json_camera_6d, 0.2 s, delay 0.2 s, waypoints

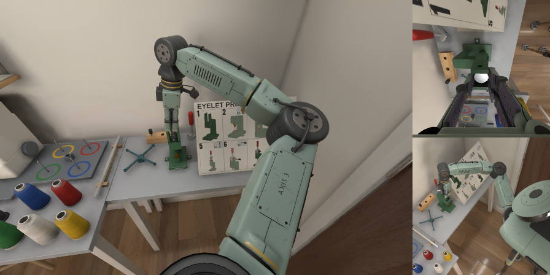R -126 -51 601, -15 73 67, 13 69 -71, 27. Base. Camera 583, 0 -75 -66
{"arm": {"position": [-0.126, -0.051, 0.601], "rotation": [0.981, 0.017, 0.195, 0.131, 0.688, -0.714], "gripper": 0.027}, "base": [0.000, 0.000, 0.000]}

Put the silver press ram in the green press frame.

{"arm": {"position": [-0.126, -0.049, 0.603], "rotation": [0.981, 0.015, 0.195, 0.131, 0.693, -0.709], "gripper": 0.024}, "base": [0.000, 0.000, 0.000]}
